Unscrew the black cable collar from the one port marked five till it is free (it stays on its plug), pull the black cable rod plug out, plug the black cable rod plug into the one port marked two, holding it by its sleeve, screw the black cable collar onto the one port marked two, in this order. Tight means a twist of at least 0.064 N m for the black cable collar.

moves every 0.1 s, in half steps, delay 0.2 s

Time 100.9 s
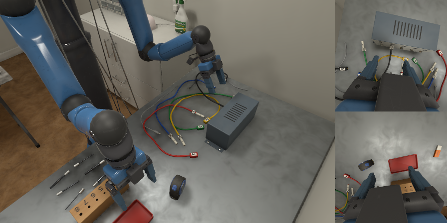C545 R476643316514598483432498427094e422623380 L549653436534589470433500425070e470639493

done
